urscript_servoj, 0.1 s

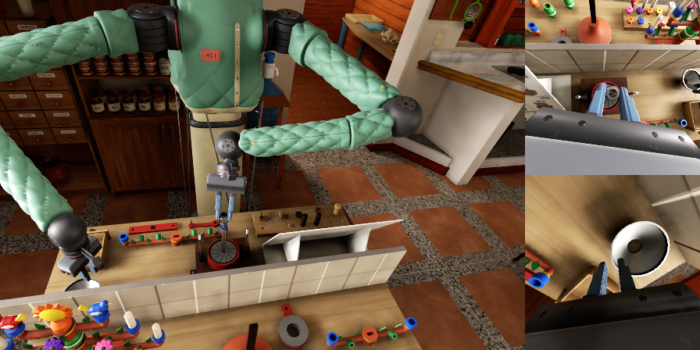R joints 82 66 -122 105 -106 54 -15, 635 -473 87, 0 0 -100, 86 -50 0, 20. L joints 81 28 -105 125 36 -78 -88, 632 -56 289, 55 -15 -82, -26 -96 0, 24. Torso joints 887. Base. Camera 1236 -127 975, -73 21 -65, 21 97 9
servoj([1.4394, 1.1474, -2.1248, 1.8239, -1.8450, 0.9363, -0.2572]) # right
rq_move(209) # right
servoj([1.4189, 0.4896, -1.8400, 2.1893, 0.6245, -1.3636, -1.5304]) # left
rq_move(199) # left
set_torso([0.887])
set_base([0.000, 0.000, 0.0000])

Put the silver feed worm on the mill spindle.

servoj([1.4116, 0.4885, -1.8446, 2.1854, 0.6143, -1.3607, -1.5282]) # left
rq_move(223) # left
set_base([0.000, 0.000, -0.0001])
